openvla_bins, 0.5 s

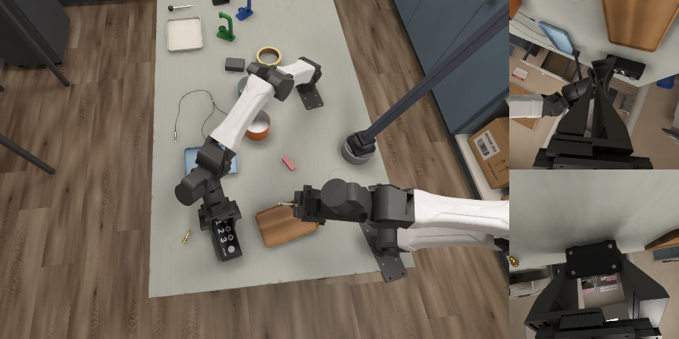R -91 166 869, 23 91 34, 95 -29 13, 58. L 104 92 767, -76 2 65, -9 99 -13, 8. Camera 882, 1 -40 -92

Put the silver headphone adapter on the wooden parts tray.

128 128 128 128 128 128 163 137 147 154 70 126 156 9
